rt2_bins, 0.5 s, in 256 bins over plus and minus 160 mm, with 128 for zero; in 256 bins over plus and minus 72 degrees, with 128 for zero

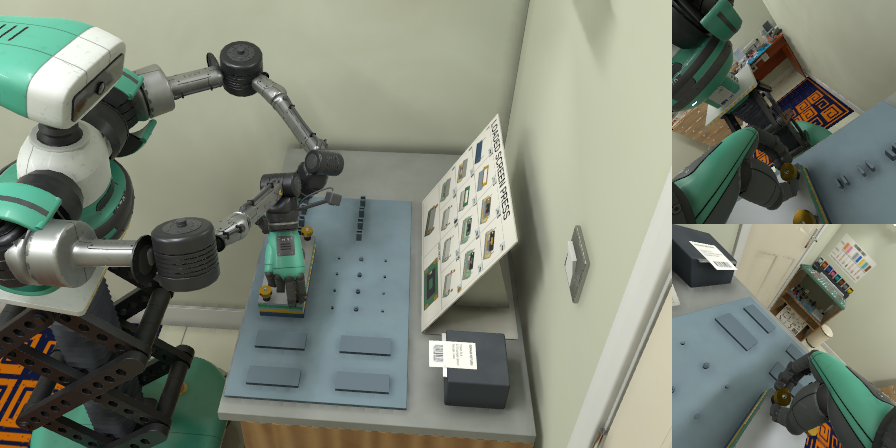R 483 -35 74, -1 1 -100, 19 -98 -1, 20, tips 16 27 124, 24 60 126, 6 64 126, -10 43 56, -22 41 51. L 419 153 78, -1 0 -100, 100 2 -1, 21, tips 18 -28 125, 24 -64 125, 6 -63 125, -10 -43 55, -22 -42 50. Base. Camera 681 -966 1080, -9 75 -66, 99 10 -2

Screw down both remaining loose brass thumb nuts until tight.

0 127 128 127 129 128 208 160 128 122 128 128 137 128 128 133 128 128 127 133 127 128 130 127 128 126 128 128 210 168 127 133 128 128 124 128 128 123 128 128 129 133 128 129 132 128 128 128
